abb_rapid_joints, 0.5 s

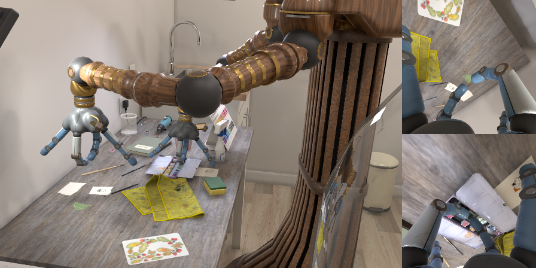R joints 65 66 -119 127 51 -75 -10, 475 -175 19, 7 13 -99, 15 98 14, 9, tips 0 -14 163, 137 0 165, 0 15 163, -137 0 165. L joints 54 81 -90 94 81 -90 -60, 722 338 220, 0 0 -100, 17 99 0, 20, tips 0 20 163, 146 0 157, 0 -20 163, -146 0 157. Torso joints 346. Base. Camera 342 1566 749, 3 -95 -33, -100 -4 3
T_ROB_R: MoveAbsJ [64.6,65.5,-119.2,126.6,51.5,-75.1,-10.3], vmax, fine, tool0;
T_ROB_R: g_MoveTo 9.3;
T_ROB_R: Set_thumb [0.0,-13.7,162.9];
T_ROB_R: Set_index [136.6,0.0,164.7];
T_ROB_R: Set_middle [-0.1,15.3,163.0];
T_ROB_R: Set_ring [-137.1,0.0,165.3];
T_ROB_L: MoveAbsJ [53.8,81.2,-89.7,93.9,81.1,-90.5,-59.6], vmax, fine, tool0;
T_ROB_L: g_MoveTo 20.4;
T_ROB_L: Set_thumb [0.0,19.9,163.2];
T_ROB_L: Set_index [146.1,0.0,157.3];
T_ROB_L: Set_middle [0.4,-20.0,163.3];
T_ROB_L: Set_ring [-146.2,0.0,157.5];
Set_torso [346.3];
Set_base [0.0,0.0,0.0];

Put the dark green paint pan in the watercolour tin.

T_ROB_R: MoveAbsJ [64.9,65.3,-119.7,126.9,50.9,-75.1,-10.0], vmax, fine, tool0;
T_ROB_R: g_MoveTo 6.2;
T_ROB_R: Set_thumb [0.0,-12.8,162.1];
T_ROB_R: Set_middle [-0.1,13.3,161.7];
T_ROB_R: Set_ring [-140.3,0.0,162.5];
T_ROB_L: Set_thumb [0.0,20.0,163.1];
T_ROB_L: Set_middle [0.4,-20.1,163.3];
T_ROB_L: Set_ring [-145.6,0.0,157.0];
Set_base [0.1,0.0,0.0];
